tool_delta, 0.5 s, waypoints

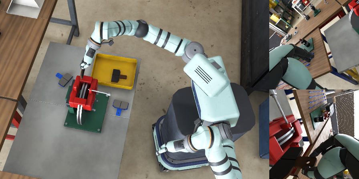R -159 1234 723, -50 86 8, -17 -1 -99, 11, tips 13 23 104, 14 55 105, 6 37 53. L 222 1138 291, 0 100 0, 99 0 15, 81, tips 13 10 103, 18 -89 104, 3 -90 105. Base. Camera 1628, 6 90 43, 100 -7 0

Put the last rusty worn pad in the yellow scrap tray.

R523349526499500498489t502520493i502481493m500499501 L500500500 B500500500
